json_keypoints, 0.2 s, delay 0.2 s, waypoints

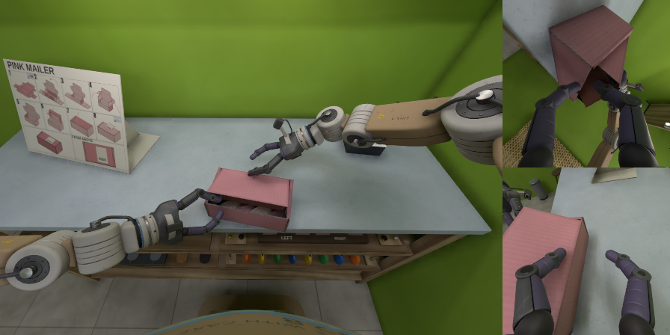R 484 -6 85, -7 83 -55, 97 -7 -24, 62, tips 0 -40 146, 0 39 147. L 342 85 85, 53 -75 -40, 69 11 71, 19, tips 0 19 147, 0 -17 147. Base. Head 0 50. Camera 98 2 532, 64 0 -77, 0 -100 0
{"right": {"points": [492.6, -105.6, 151.6, 444.5, -2.9, 94.9, 523.8, -9.0, 75.6], "thumb": [0.0, -39.8, 145.9], "index": [0.0, 38.6, 146.6]}, "left": {"points": [277.7, 174.8, 132.8, 355.1, 87.3, 99.3, 328.2, 82.8, 71.4], "thumb": [0.0, 18.9, 146.5], "index": [0.0, -16.7, 146.8]}, "base": [0.0, 0.0, 0.000], "head": [-0.001, 0.873]}

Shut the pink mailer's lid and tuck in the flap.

{"right": {"points": [490.6, -106.2, 143.6, 439.3, -4.7, 85.2, 525.2, -10.8, 65.9], "thumb": [0.0, -46.1, 146.2]}, "left": {"points": [275.0, 178.4, 133.5, 353.4, 90.2, 102.2, 322.1, 85.5, 69.8], "thumb": [0.0, 25.8, 148.4], "index": [0.0, -16.7, 146.9]}, "base": [0.0, -0.1, 0.000]}
